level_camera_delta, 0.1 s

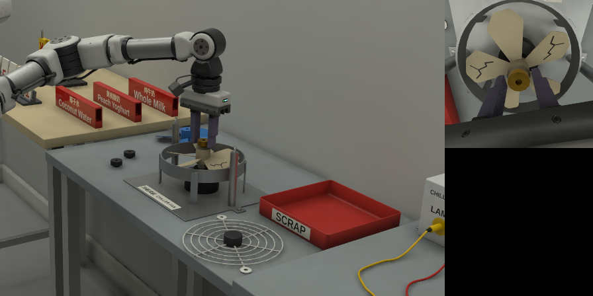R -16 544 1623, 0 100 0, -79 0 61, 37. Camera 667, 2 33 94, 100 -5 0

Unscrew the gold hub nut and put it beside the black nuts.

R500500500500554500500
